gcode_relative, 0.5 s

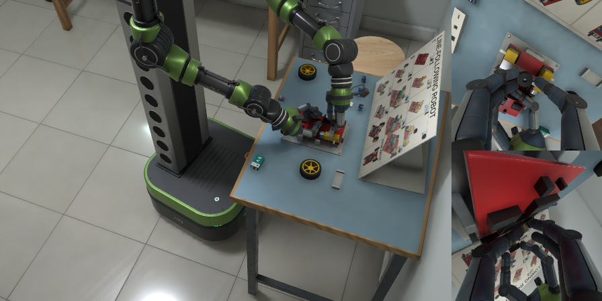R 492 -1 854, 42 79 -45, -66 61 44, 10, tips 0 -13 145, 12 14 147, -12 14 147. L 552 3 879, 0 1 -100, 60 -80 0, 24, tips 0 21 145, 12 -20 147, -12 -20 147. Base. Camera 863 -981 2059, -36 48 -80, 83 55 -5

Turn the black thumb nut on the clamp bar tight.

T1 G91 G1 X0.0 Y0.0 Z0.0 A0.0 B0.0 C0.0 S26.9
T1 M100 (thumb) 0.0 -3.9 1.0
T2 G91 G1 X-0.2 Y0.1 Z-0.6 A-0.1 B-0.2 C-0.3 S1.4
T2 M100 (thumb) 0.0 -6.5 -2.0
T2 M100 (index) 0.0 4.7 -1.7
T2 M100 (middle) 0.0 6.0 -1.9
